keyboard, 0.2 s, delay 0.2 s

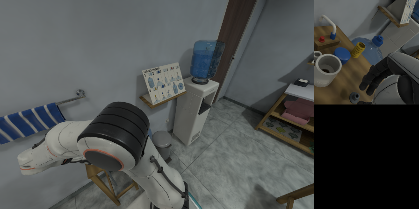R -361 632 309, 1 100 0, 55 -1 84, 24, tips 21 44 176, 34 89 178, 9 89 178, -14 57 94, -30 55 85. Base. Camera 698, 0 59 80, 100 0 0

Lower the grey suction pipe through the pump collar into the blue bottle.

> d1 f15 w4
